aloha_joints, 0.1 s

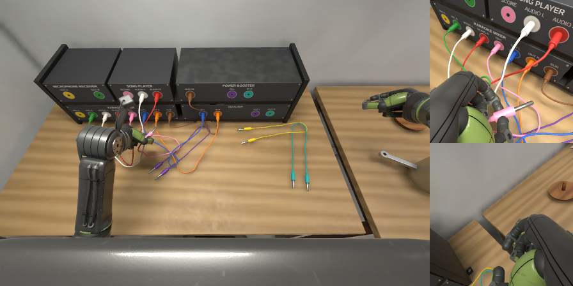R joints 73 98 -83 120 -128 38 -62, 463 -429 261, 54 52 -67, 56 -81 -18, 14, tips 17 27 106, 17 68 108, 6 44 74, -10 40 66, -22 39 59. L joints 1 13 -2 133 6 -98 75, 416 215 136, 27 -49 -83, -60 -76 26, 0, tips 19 -35 106, 19 -56 108, 7 -45 62, -10 -43 55, -22 -42 51. Torso joints 446. Base. Head 0 58. Camera 89 -2 640, 53 0 -85, 0 -100 0
[0.016, 0.234, -0.042, 2.322, 0.107, -1.715, 1.309, 0.00, 0.019, -0.035, 0.106, 0.019, -0.056, 0.108, 0.007, -0.045, 0.062, -0.010, -0.043, 0.055, -0.022, -0.042, 0.051, 1.267, 1.715, -1.454, 2.089, -2.237, 0.669, -1.088, 0.15, 0.017, 0.027, 0.106, 0.017, 0.068, 0.108, 0.006, 0.044, 0.074, -0.010, 0.040, 0.066, -0.022, 0.039, 0.059, 0.446, 0.000, 0.000, 0.000, 0.002, 1.017]

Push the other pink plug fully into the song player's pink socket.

[0.092, 0.239, -0.014, 2.281, 0.011, -1.820, 1.498, 0.00, 0.022, -0.064, 0.083, 0.027, -0.025, 0.080, 0.007, -0.045, 0.062, -0.011, -0.043, 0.055, -0.022, -0.042, 0.051, 1.268, 1.715, -1.452, 2.090, -2.232, 0.672, -1.092, 0.15, 0.017, 0.026, 0.106, 0.017, 0.068, 0.108, 0.006, 0.044, 0.074, -0.010, 0.040, 0.066, -0.022, 0.040, 0.058, 0.445, 0.000, 0.000, 0.000, 0.002, 1.017]
